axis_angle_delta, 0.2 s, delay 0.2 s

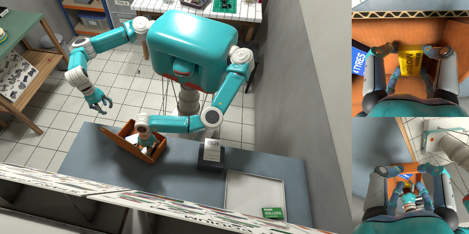R 491 -228 955, -8 21 -97, -64 74 21, 39, tips 0 -26 124, 27 0 123, 0 26 124, -27 0 124. L 523 21 798, 11 4 -99, -66 75 -4, 57, tips 0 35 122, 35 0 122, 0 -35 123, -35 0 123. Base. Camera 821 360 1747, -47 -27 -84, -48 88 -2

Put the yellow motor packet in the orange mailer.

right position: 0.0 0.0 0.0; gripper: 3.9; index: 0.0 0.0 0.0; middle: 0.0 0.0 0.0; ring: 0.0 0.0 0.0
left position: -0.1 0.0 0.5; rotation: -0.91 -0.40 0.10 0.1; gripper: 6.3; thumb: 0.0 0.4 0.0; index: 0.4 0.0 0.0; middle: 0.0 -0.4 0.0; ring: -0.4 0.0 0.0
base: 0.0 0.0 0.0
